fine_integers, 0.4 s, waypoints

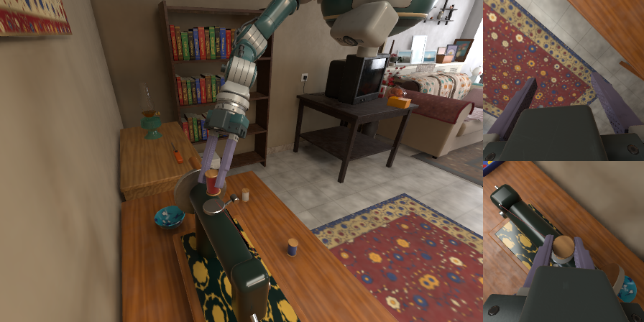R 508 -273 321, 59 -5 -80, -9 -100 0, 28. L 397 295 406, 0 0 -100, 0 -100 0, 80. Camera 849 -85 577, -82 -30 -48, -34 94 0
50819,-27300,32123,29533,-1404,9773,2824,39711,29520,40616,31415,-1,-1,8000

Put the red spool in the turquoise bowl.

49538,-32185,32886,29224,-2426,9573,128,39713,29515,40612,31416,-2,0,8000
